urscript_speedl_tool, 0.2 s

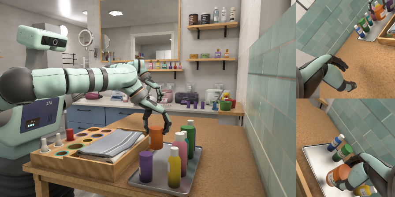R 26 199 660, 0 100 0, 100 0 -7, 41, tips 13 12 104, 18 66 105, 3 66 105. L 28 153 1052, 1 100 1, -87 0 49, 42, tips 13 -12 105, 18 -66 106, 4 -67 105. Base. Camera 307, 0 14 99, 100 0 0

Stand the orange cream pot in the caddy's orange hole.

speedl(in_tool([0.040, -0.068, -0.088, 0.01, 0.00, 0.00]), a=5) # right
rq_move(170) # right
set_thumb([0.000, 0.000, 0.000]) # right
set_index([0.000, 0.000, 0.000]) # right
set_middle([0.000, 0.000, 0.000]) # right
speedl(in_tool([0.000, 0.000, 0.000, 0.00, 0.00, 0.00]), a=5) # left
rq_move(123) # left
set_thumb([0.000, 0.000, 0.000]) # left
set_index([0.000, 0.000, 0.000]) # left
set_middle([0.000, 0.000, 0.000]) # left
set_base([0.000, 0.000, 0.00])
